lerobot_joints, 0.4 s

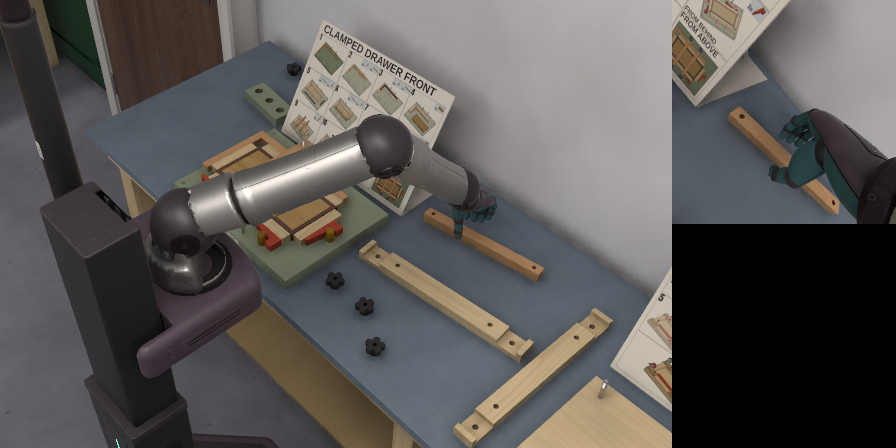R joints 34 69 27 76 14 12 -63, 675 -106 60, 0 0 -100, 94 35 0, 46, tips 15 16 125, 21 77 126, 4 77 125, -12 78 121, -27 80 109. Torso joints 831. Base. Camera -438 -948 1440, 47 53 -71, 75 -66 0
{"j1.pos": 33.8, "j2.pos": 69.0, "j3.pos": 26.5, "j4.pos": 75.9, "j5.pos": 13.6, "j6.pos": 12.1, "j7.pos": -62.8, "grip.pos": 48, "thumb_x.pos": 14.8, "thumb_y.pos": 16.0, "thumb_z.pos": 124.6, "index_x.pos": 21.0, "index_y.pos": 77.3, "index_z.pos": 125.5, "middle_x.pos": 4.0, "middle_y.pos": 77.2, "middle_z.pos": 125.3, "ring_x.pos": -12.5, "ring_y.pos": 77.8, "ring_z.pos": 121.4, "little_x.pos": -27.3, "little_y.pos": 80.2, "little_z.pos": 108.8, "t1.pos": 830.6, "forward.pos": 0.0, "left.pos": 0.0, "turn_left.pos": 0.0}

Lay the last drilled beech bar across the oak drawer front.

{"j1.pos": 32.2, "j2.pos": 70.9, "j3.pos": 22.2, "j4.pos": 69.4, "j5.pos": 16.2, "j6.pos": 13.4, "j7.pos": -58.5, "grip.pos": 48, "thumb_x.pos": 15.1, "thumb_y.pos": 15.5, "thumb_z.pos": 124.7, "index_x.pos": 21.0, "index_y.pos": 77.2, "index_z.pos": 125.5, "middle_x.pos": 4.0, "middle_y.pos": 77.1, "middle_z.pos": 125.3, "ring_x.pos": -12.4, "ring_y.pos": 78.6, "ring_z.pos": 122.1, "little_x.pos": -27.9, "little_y.pos": 79.7, "little_z.pos": 109.1, "t1.pos": 830.9, "forward.pos": 0.0, "left.pos": 0.2, "turn_left.pos": 0.0}
